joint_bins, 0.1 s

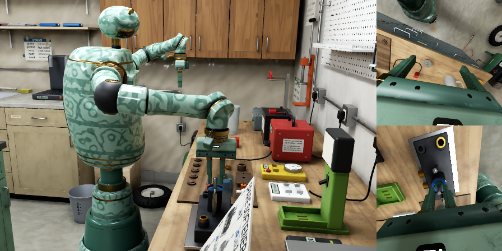R joints 84 83 -86 90 120 -101 -44, 398 -543 145, 0 0 -100, -99 14 0, 21. L joints 135 79 -107 130 157 -129 98, 309 341 310, 0 0 -100, 0 100 0, 110. Torso joints 415. Base. Camera 276 -1489 542, 4 97 -24, 100 -4 1

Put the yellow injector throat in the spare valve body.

131 128 130 129 132 121 134 49 128 128 128 128 128 128 128 255 128 128 128 128
